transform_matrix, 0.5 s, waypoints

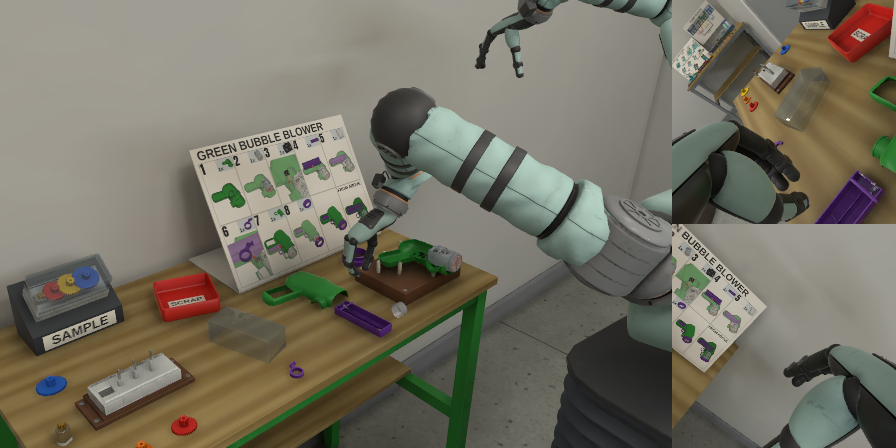R 552 -71 430, 0 0 -100, 100 0 0, 81, tips 13 -10 103, 18 89 104, 3 90 105. L 513 291 116, 2 -2 -100, 6 -100 2, 11, tips 13 -28 104, 18 -50 105, 3 -52 105. Base. Camera -264 932 674, 72 -54 -43, -59 -81 2
right matrix: -0.001 1.000 0.002 0.552 1.000 0.001 -0.001 -0.071 -0.001 0.002 -1.000 0.430; gripper: 0.081; thumb: 0.013 -0.010 0.103; index: 0.018 0.089 0.104; middle: 0.003 0.090 0.105
left matrix: 0.998 0.059 0.019 0.513 0.059 -0.998 -0.018 0.291 0.018 0.019 -1.000 0.116; gripper: 0.011; thumb: 0.013 -0.028 0.104; index: 0.018 -0.050 0.105; middle: 0.003 -0.052 0.105
base: 0.000 0.000 0.000

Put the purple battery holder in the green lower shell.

right matrix: 0.000 1.000 0.002 0.553 1.000 0.000 0.000 -0.070 0.000 0.002 -1.000 0.430
left matrix: 0.982 0.188 -0.001 0.510 0.188 -0.982 -0.001 0.308 -0.001 0.001 -1.000 0.066; gripper: 0.009; thumb: 0.013 -0.027 0.104
